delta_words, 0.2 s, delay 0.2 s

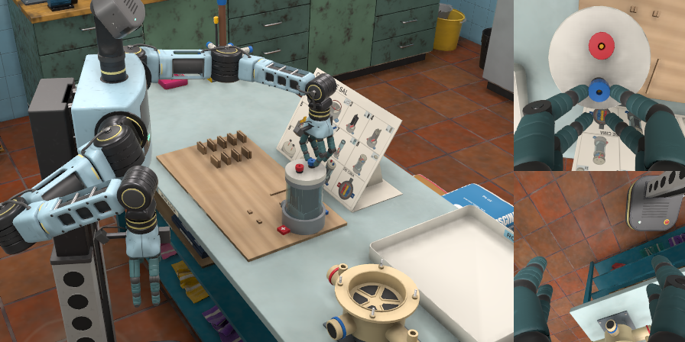R -223 930 1062, 0 100 0, -10 0 100, 112, tips 19 -66 131, 19 66 131, -19 66 131, -19 -66 131. L 175 1021 1692, 0 100 0, -63 0 78, 20, tips 19 18 131, 19 -19 132, -19 -15 131, -19 15 131. Base. Camera 1248, 0 53 85, 100 0 0

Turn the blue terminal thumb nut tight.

R right 0 tipaway 0t500500500i500500500m500500500r500500500 L right 4 near 8 tipnear 1 cw 27 close 18t500478490i500529485m500525487r500476488 B500500500
